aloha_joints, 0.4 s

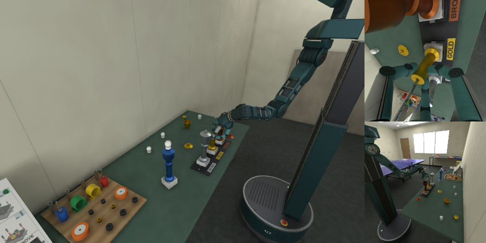R joints -62 30 75 -55 -90 -82, 439 410 133, 38 17 -91, -77 60 -21, 28, tips 0 -27 152, 12 7 148, -22 13 152. Torso joints 736. Base. Camera 128 1252 697, 48 -74 -47, -84 -55 1
[-1.089, 0.528, 1.307, -0.956, -1.575, -1.435, 0.19, 0.000, -0.027, 0.152, 0.012, 0.007, 0.148, -0.022, 0.013, 0.152, 0.736, 0.000, 0.000, 0.000]

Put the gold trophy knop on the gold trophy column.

[-1.089, 0.529, 1.307, -0.956, -1.575, -1.435, 0.33, 0.000, -0.033, 0.153, 0.028, 0.016, 0.152, -0.029, 0.017, 0.152, 0.736, 0.000, 0.000, 0.000]
